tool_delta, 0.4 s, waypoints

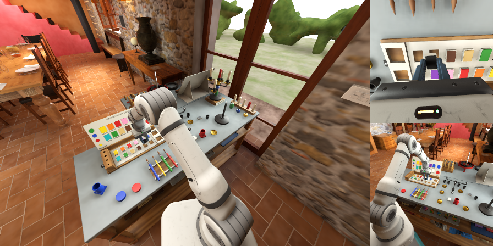R -276 672 539, 1 100 0, -76 1 -65, 25. Base. Camera 745, 0 68 73, 100 0 0

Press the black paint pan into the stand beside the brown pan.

R497508507500500505475 B500500500
